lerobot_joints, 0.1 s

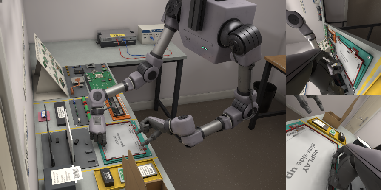R joints 20 2 58 -139 69 98, 510 -79 5, -1 4 -100, 35 94 4, 6, tips 15 31 108, 22 61 109, 5 44 71, -11 41 63, -27 38 57. L joints -21 1 103 -114 53 29, 389 67 100, 83 -17 -53, 20 98 -1, 53, tips 15 0 124, 25 -92 125, 5 -43 74, -11 -41 66, -27 -38 59. Torso joints 546. Base. Camera 974 1028 978, -45 -74 -51, -87 49 5
{"right_j1.pos": 19.8, "right_j2.pos": 1.6, "right_j3.pos": 58.0, "right_j4.pos": -138.5, "right_j5.pos": 69.3, "right_j6.pos": 98.3, "right_grip.pos": 6, "right_thumb_x.pos": 15.5, "right_thumb_y.pos": 31.4, "right_thumb_z.pos": 107.9, "right_index_x.pos": 22.1, "right_index_y.pos": 60.9, "right_index_z.pos": 109.4, "right_middle_x.pos": 5.0, "right_middle_y.pos": 44.2, "right_middle_z.pos": 70.9, "right_ring_x.pos": -11.4, "right_ring_y.pos": 40.9, "right_ring_z.pos": 62.7, "right_little_x.pos": -27.2, "right_little_y.pos": 38.1, "right_little_z.pos": 56.8, "left_j1.pos": -20.9, "left_j2.pos": 0.8, "left_j3.pos": 102.8, "left_j4.pos": -114.1, "left_j5.pos": 52.9, "left_j6.pos": 29.5, "left_grip.pos": 55, "left_thumb_x.pos": 14.6, "left_thumb_y.pos": -0.1, "left_thumb_z.pos": 124.4, "left_index_x.pos": 24.6, "left_index_y.pos": -92.1, "left_index_z.pos": 125.5, "left_middle_x.pos": 5.0, "left_middle_y.pos": -43.3, "left_middle_z.pos": 73.8, "left_ring_x.pos": -11.4, "left_ring_y.pos": -40.5, "left_ring_z.pos": 65.7, "left_little_x.pos": -27.1, "left_little_y.pos": -37.9, "left_little_z.pos": 58.9, "t1.pos": 546.1, "forward.pos": 0.0, "left.pos": 0.0, "turn_left.pos": 0.0}

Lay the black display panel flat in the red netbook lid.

{"right_j1.pos": 19.8, "right_j2.pos": 1.6, "right_j3.pos": 58.0, "right_j4.pos": -138.5, "right_j5.pos": 69.3, "right_j6.pos": 98.4, "right_grip.pos": 6, "right_thumb_x.pos": 15.5, "right_thumb_y.pos": 31.4, "right_thumb_z.pos": 107.9, "right_index_x.pos": 22.5, "right_index_y.pos": 61.2, "right_index_z.pos": 109.4, "right_middle_x.pos": 5.0, "right_middle_y.pos": 44.2, "right_middle_z.pos": 72.5, "right_ring_x.pos": -11.5, "right_ring_y.pos": 40.1, "right_ring_z.pos": 65.2, "right_little_x.pos": -27.4, "right_little_y.pos": 37.8, "right_little_z.pos": 57.9, "left_j1.pos": -20.9, "left_j2.pos": 0.8, "left_j3.pos": 102.8, "left_j4.pos": -114.2, "left_j5.pos": 52.9, "left_j6.pos": 29.5, "left_grip.pos": 55, "left_thumb_x.pos": 14.8, "left_thumb_y.pos": -0.2, "left_thumb_z.pos": 124.4, "left_index_x.pos": 24.7, "left_index_y.pos": -92.3, "left_index_z.pos": 125.5, "left_middle_x.pos": 5.0, "left_middle_y.pos": -43.3, "left_middle_z.pos": 73.9, "left_ring_x.pos": -11.4, "left_ring_y.pos": -40.5, "left_ring_z.pos": 65.8, "left_little_x.pos": -27.5, "left_little_y.pos": -38.4, "left_little_z.pos": 58.2, "t1.pos": 546.1, "forward.pos": 0.0, "left.pos": 0.0, "turn_left.pos": 0.0}
